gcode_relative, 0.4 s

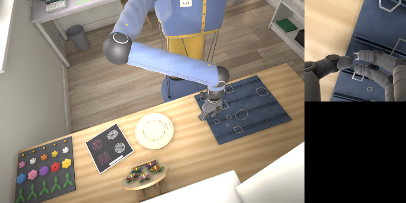R 680 7 810, -2 1 -100, -49 87 2, 6, tips 0 -16 159, 15 15 160, -15 9 159. Base. Camera 1193 -224 1848, -53 -8 -84, 7 99 -13

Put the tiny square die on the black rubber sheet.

G91 G1 X22.3 Y-73.1 Z14.5 A0.1 B-0.1 C-0.6 S2.7
